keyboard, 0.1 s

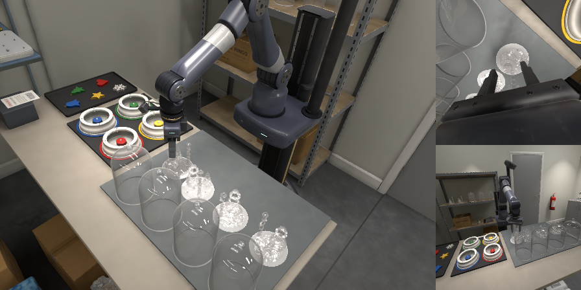R -94 653 730, -1 100 0, -13 0 99, 52. Base. Camera 763, 5 65 76, 100 -8 0

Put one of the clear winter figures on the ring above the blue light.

> f2 s1
